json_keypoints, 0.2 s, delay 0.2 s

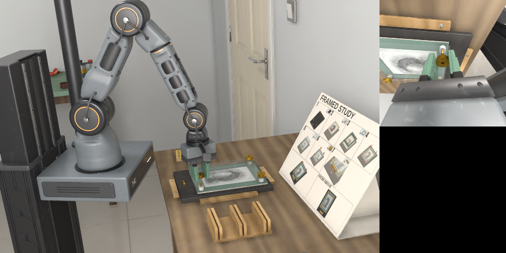R 372 19 74, 0 0 -100, -82 -57 0, 26. Base. Camera 643 -1324 711, -20 92 -33, 98 19 -8
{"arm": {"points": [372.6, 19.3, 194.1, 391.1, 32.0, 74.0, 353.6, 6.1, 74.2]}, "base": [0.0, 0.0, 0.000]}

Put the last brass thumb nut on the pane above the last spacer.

{"arm": {"points": [373.3, 19.8, 188.9, 381.2, 25.3, 68.9, 364.8, 13.9, 68.9]}, "base": [-0.1, 0.0, 0.000]}
